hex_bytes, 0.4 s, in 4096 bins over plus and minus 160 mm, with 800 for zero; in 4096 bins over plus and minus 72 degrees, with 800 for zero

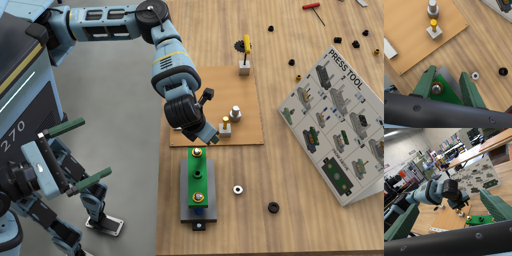R -222 648 410, 83 9 56, 50 33 -80, 110. L 26 917 620, 33 90 28, 66 -2 -75, 44. Base. Camera 1102, -2 82 57, 100 3 0

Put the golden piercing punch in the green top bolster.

8008008008008008000009B17058E17368CC9609A5800800800
